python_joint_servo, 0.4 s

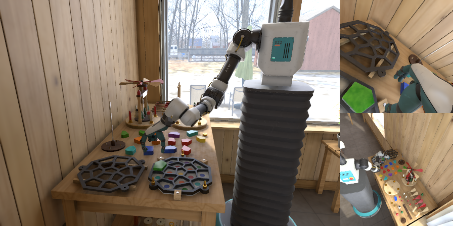R joints 17 21 72 -16 -81 75, 460 -493 61, -1 0 -100, 19 -98 0, 63, tips 15 8 125, 24 86 126, 7 86 126, -10 40 65, -21 39 58. Torso joints 461. Base. Camera 1229 -103 489, -89 -36 -29, -37 93 0
arm.servo_j([0.304, 0.360, 1.262, -0.281, -1.406, 1.317])
arm.gripper.move(0.063)
arm.move_thumb(0.015, 0.008, 0.125)
arm.move_index(0.024, 0.086, 0.126)
arm.move_middle(0.007, 0.086, 0.126)
arm.move_ring(-0.010, 0.040, 0.065)
arm.move_little(-0.021, 0.039, 0.058)
torso.move(0.461)
base.move(0.000, 0.000, 0.000)

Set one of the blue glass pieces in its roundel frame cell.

arm.servo_j([0.056, 0.578, 1.444, -0.049, -1.308, 1.297])
arm.move_index(0.024, 0.085, 0.126)
arm.move_ring(-0.010, 0.041, 0.066)
arm.move_little(-0.021, 0.039, 0.060)
